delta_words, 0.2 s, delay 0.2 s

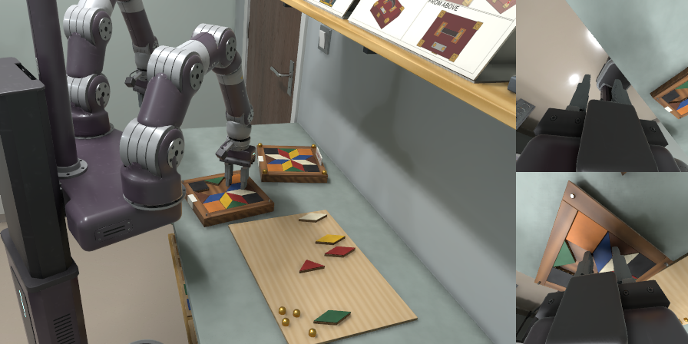R -21 713 1230, 0 100 0, 95 0 -32, 37. L -319 597 1453, 1 100 1, 82 -1 -57, 42. Base. Camera 756, 3 48 88, 100 -6 0

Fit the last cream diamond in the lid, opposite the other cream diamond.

R right 9 up 22 near 6 cw 2 L right 0 tipaway 0 B500500500
